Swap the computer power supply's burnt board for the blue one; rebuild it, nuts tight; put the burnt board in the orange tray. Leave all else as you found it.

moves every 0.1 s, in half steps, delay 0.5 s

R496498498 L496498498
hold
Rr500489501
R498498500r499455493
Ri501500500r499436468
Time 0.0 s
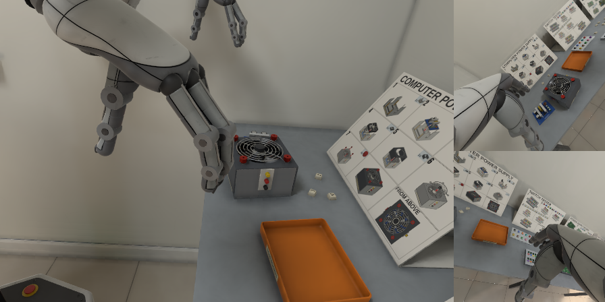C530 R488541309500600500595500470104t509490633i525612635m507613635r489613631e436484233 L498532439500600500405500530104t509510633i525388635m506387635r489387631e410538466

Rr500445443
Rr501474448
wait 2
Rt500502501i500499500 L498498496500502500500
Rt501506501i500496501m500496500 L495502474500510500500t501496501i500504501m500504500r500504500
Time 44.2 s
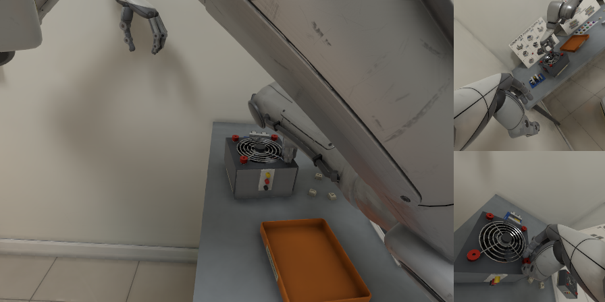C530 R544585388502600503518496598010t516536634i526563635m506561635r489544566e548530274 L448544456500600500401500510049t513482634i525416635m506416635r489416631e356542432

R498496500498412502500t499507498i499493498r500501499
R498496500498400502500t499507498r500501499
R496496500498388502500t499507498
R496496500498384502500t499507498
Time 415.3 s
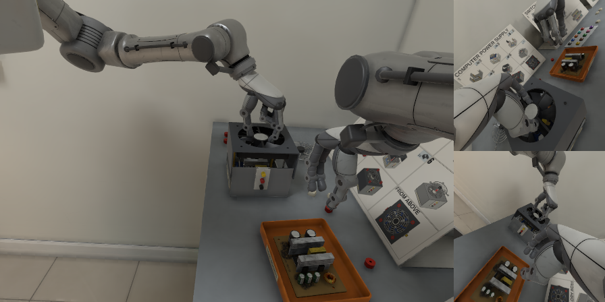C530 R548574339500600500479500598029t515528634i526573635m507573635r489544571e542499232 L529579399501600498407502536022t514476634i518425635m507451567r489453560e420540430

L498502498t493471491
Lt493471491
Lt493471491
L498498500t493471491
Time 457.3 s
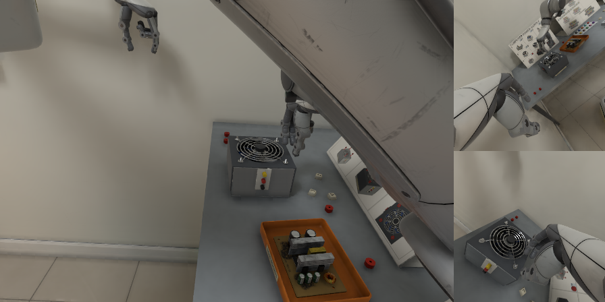C530 R548578386500600505486495599028t515528634i526573635m507573635r489544571e547532273 L447544455500600500401500510032t513482634i516416636m507453580r489457571e335495452

R514570489498480500500
R500556498498486500500
R496538498500492500500
R496520498500496498500
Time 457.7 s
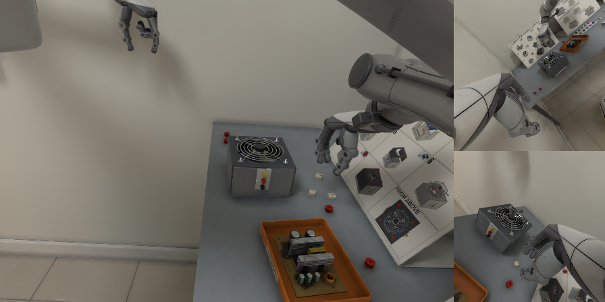C530 R567585373498600505467495594028t515528634i526573635m507573635r489544571e555516265 L447544455500600500401500510032t513482634i516416636m507453580r489457571e335496452

R498508498
R498502498
hold
hold
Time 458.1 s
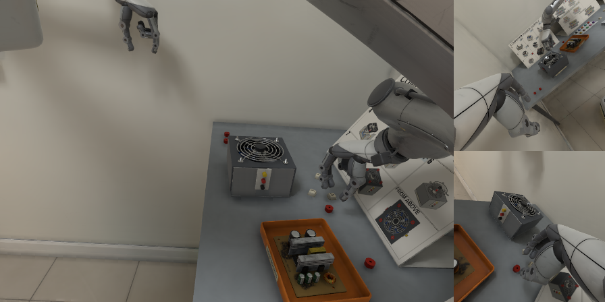C530 R569596371497600504457495590029t515528634i526573635m507573635r489544571e554519270 L447544455500600500401500510032t513482634i516416636m507453580r489457571e335495452

hold
hold
R500512500
R500528500
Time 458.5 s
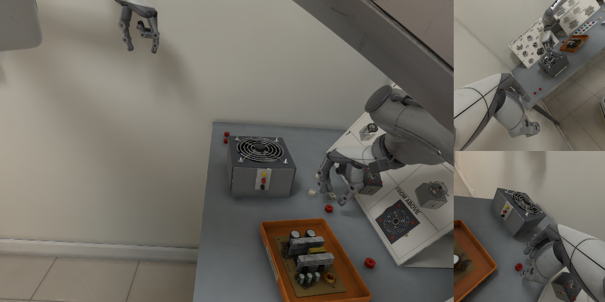C530 R569598371498600504456495590029t515528634i526573635m507573635r489544571e553521271 L447544455500600500401500510032t513482634i516416636m507453580r489457571e335495452

R498532500
R498528498
R498524498
R498520498500500500500
R498512498
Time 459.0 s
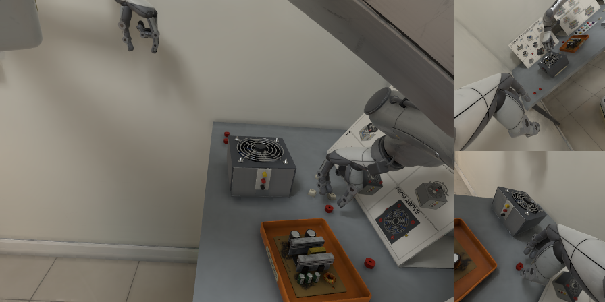C530 R569600371498600504456495590029t515528634i526573635m507573635r489544571e553521271 L447544455500600500401500510032t513482634i516416636m507453580r489457571e335495452

hold
hold
hold
Rt501504500i500496500m500497500
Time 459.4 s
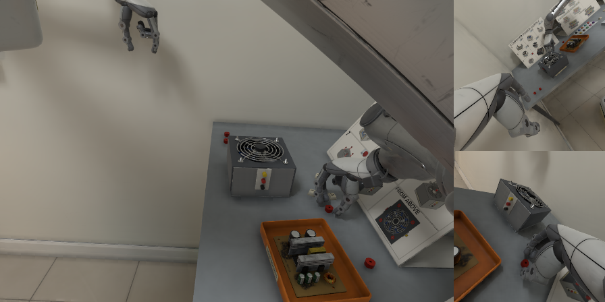C530 R569606371498600504456495590029t515528634i526573635m507573635r489544571e552525273 L447544455500600500401500510032t513482634i516416636m507453580r489457571e335495452

Rt501505500i500495500m500495500
Rt501505500i500495500
Rt501504500i500495500m500495500
Rt501504500i500495500m500495500
Rt501504500i500494500m500495500
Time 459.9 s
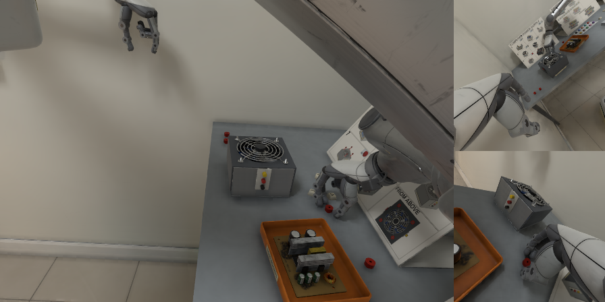C530 R568608371498600504456495590028t515528634i526573635m507573635r489544571e551526274 L447544455500600500401500510032t513482634i516416636m507453580r489457571e335495452

Rt501504500i500495500m500495500
Rt500502499i499499499m499499499
Rt500506498i499498499m499498499r500500499
Rt501511496i499496498m499496497r500500497
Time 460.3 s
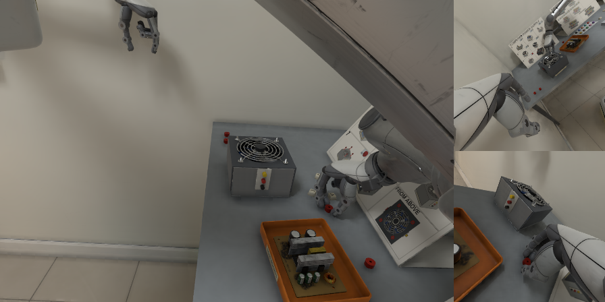C530 R568608371498600504456495590016t516534634i526566636m507567635r489544571e551526274 L447544455500600500401500510032t513482634i516416636m507453580r489457571e335495452

R500490500t501511497i499495498
R500478500t501510497i499494498m500495498r500500497
R500458498500496500500t500509497r500500497
R498440498500488500500t500509497r500500497
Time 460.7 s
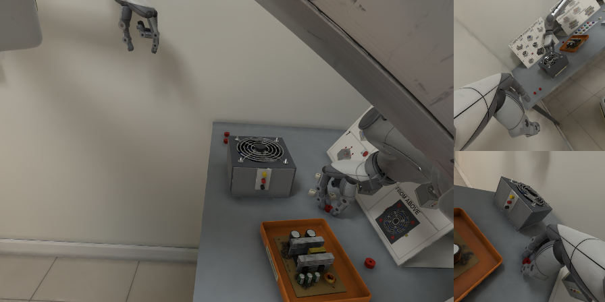C530 R568608371498600504456495590012t516535634i526563636m507564635r489544571e551526274 L447544455500600500401500510032t513482634i516416636m507453580r489457571e335495452

R498422500500482500500t500509497r500500497
R500404500500476500500t500509498r500501497
R486400507500472500500t500509498r500501497
R461412522500468502500t500509498r500501497
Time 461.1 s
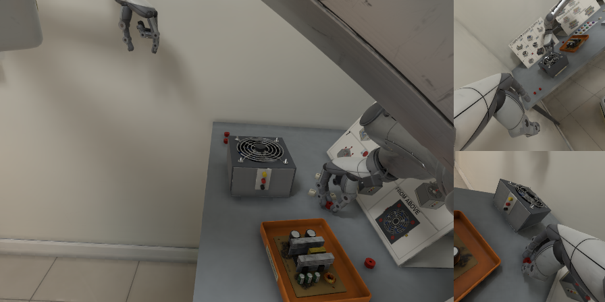C530 R569605371498600504456495590010t516538634i526563635m506564635r489544568e552525273 L447544455500600500401500510032t513482634i516416636m507453580r489457571e335495452

R438438538500468502500t500510497
R420466551500470502500t500510497r500501498
R416488551498474500500t500510497
R426494545498478500500t499510497r500502499
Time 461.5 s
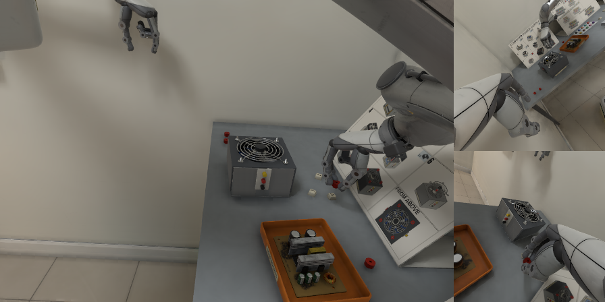C530 R568588371498600504444496583010t516537634i526562635m506564635r489544564e556517272 L447544455500600500401500510032t513482634i516416636m507453580r489457571e335495452

R443496534500484500500t499510497
R459496522502490502500t499510497
R474498511502494502500t499510497
R486496505t499510497
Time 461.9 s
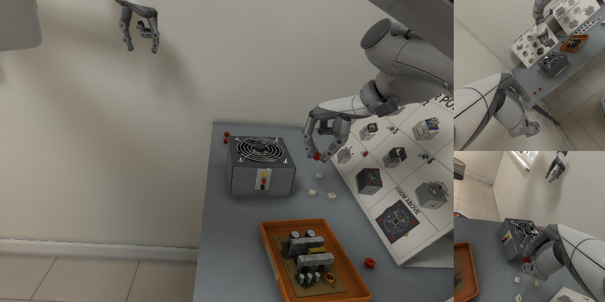C530 R555577380497600503427495569010t516537634i526562635m506564635r489545561e559513278 L447544455500600500401500510032t513482634i516416636m507453580r489457571e335495452

R494498502500498500500t499510497
Rt499510497
Rt499510497i499496499
Rt499510497
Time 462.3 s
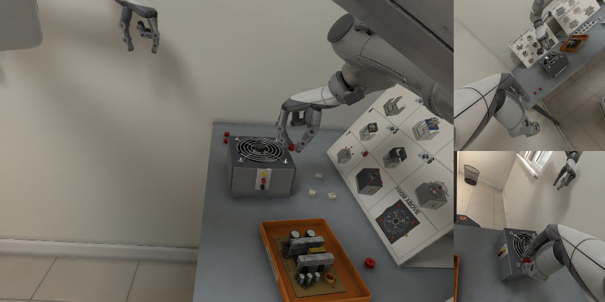C530 R544577387496600503421496561010t516537634i526562635m506564635r489547560e559517286 L447544455500600500401500510032t513482634i516416636m507453580r489457571e335495452

Rt499509497
Rt498509497i499495498
Rt498509497
Rt498509497
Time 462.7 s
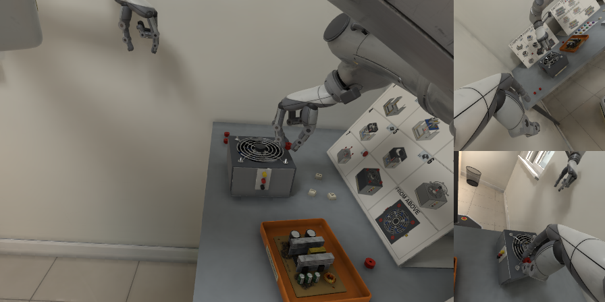C530 R543577387496600502420496560010t516537634i526563635m506564635r489547560e559517287 L447544455500600500401500510032t513482634i516416636m507453580r489457571e335495451

Rt498510497
Rt498510497
Rt498510497
Rt498510497
